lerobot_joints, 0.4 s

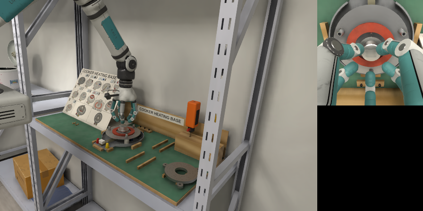R joints 4 37 105 0 40 -39, 573 -34 115, -4 0 -100, 81 58 -3, 41, tips 0 -29 147, 27 -9 147, 16 23 147, -16 23 146, -27 -9 146. Torso joints 839. Base. Camera -56 -703 451, 77 58 -28, 62 -78 6
{"j1.pos": 3.9, "j2.pos": 37.0, "j3.pos": 105.4, "j4.pos": -0.1, "j5.pos": 39.6, "j6.pos": -39.4, "grip.pos": 26, "thumb_x.pos": 0.0, "thumb_y.pos": -28.5, "thumb_z.pos": 146.5, "index_x.pos": 27.2, "index_y.pos": -8.8, "index_z.pos": 146.8, "middle_x.pos": 16.5, "middle_y.pos": 23.3, "middle_z.pos": 146.5, "ring_x.pos": -16.5, "ring_y.pos": 23.2, "ring_z.pos": 146.1, "little_x.pos": -27.0, "little_y.pos": -8.9, "little_z.pos": 146.3, "t1.pos": 839.0, "forward.pos": 0.0, "left.pos": 0.0, "turn_left.pos": 0.0}

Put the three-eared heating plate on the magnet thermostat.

{"j1.pos": 13.6, "j2.pos": 34.9, "j3.pos": 107.2, "j4.pos": -0.4, "j5.pos": 39.2, "j6.pos": -42.4, "grip.pos": 44, "thumb_x.pos": 0.0, "thumb_y.pos": -43.7, "thumb_z.pos": 146.5, "index_x.pos": 42.1, "index_y.pos": -13.2, "index_z.pos": 146.8, "middle_x.pos": 25.7, "middle_y.pos": 35.5, "middle_z.pos": 146.5, "ring_x.pos": -26.3, "ring_y.pos": 35.4, "ring_z.pos": 146.1, "little_x.pos": -41.8, "little_y.pos": -13.3, "little_z.pos": 146.3, "t1.pos": 839.0, "forward.pos": 0.0, "left.pos": 0.0, "turn_left.pos": 0.0}
